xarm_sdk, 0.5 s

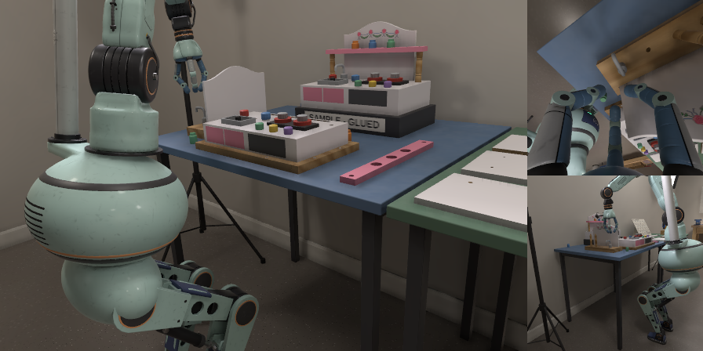R 318 265 915, 0 -14 -99, 51 -85 11, 32, tips 0 -24 146, 21 12 147, -21 12 147. Base. Camera -453 -860 1060, 65 69 -32, 71 -70 -7
arm.set_servo_cartesian([317.6, 264.7, 915.1, 173.4, 4.2, 30.3])
arm.set_gripper_position(193)
arm.move_thumb(0.0, -24.1, 146.4)
arm.move_index(20.6, 11.8, 146.9)
arm.move_middle(-21.2, 12.3, 147.0)
base.move(0.0, 0.0, 0.0)

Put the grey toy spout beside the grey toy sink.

arm.set_servo_cartesian([330.6, 256.4, 872.9, 173.2, 3.6, 29.3])
arm.set_gripper_position(191)
arm.move_thumb(0.0, -24.2, 146.4)
arm.move_index(20.2, 11.4, 146.9)
arm.move_middle(-21.3, 12.3, 146.9)
